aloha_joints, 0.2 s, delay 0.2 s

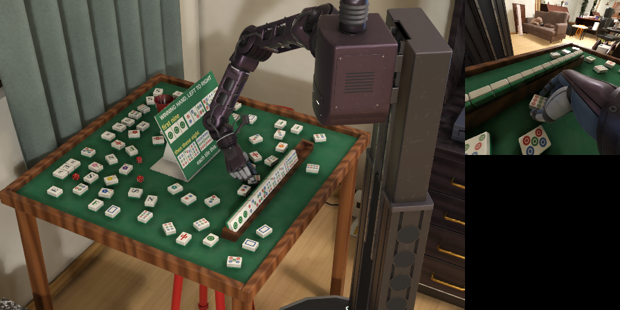R joints 47 52 -112 68 -38 58 85, 237 -254 24, -57 5 -82, 8 100 0, 19, tips 13 16 104, 13 60 105, 6 36 62, -8 34 55, -18 33 50. Torso joints 771. Base. Camera 476 1558 1367, -8 -82 -57, -100 10 0
[0.825, 0.916, -1.948, 1.185, -0.660, 1.011, 1.480, 0.24, 0.013, 0.016, 0.104, 0.013, 0.060, 0.105, 0.006, 0.036, 0.062, -0.008, 0.034, 0.055, -0.018, 0.033, 0.050, 0.771, 0.000, 0.000, 0.000]

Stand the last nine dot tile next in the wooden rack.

[0.814, 0.905, -1.944, 1.163, -0.655, 1.013, 1.467, 0.00, 0.013, 0.026, 0.103, 0.014, 0.049, 0.103, 0.006, 0.036, 0.062, -0.008, 0.034, 0.054, -0.018, 0.033, 0.049, 0.771, 0.000, 0.000, 0.000]
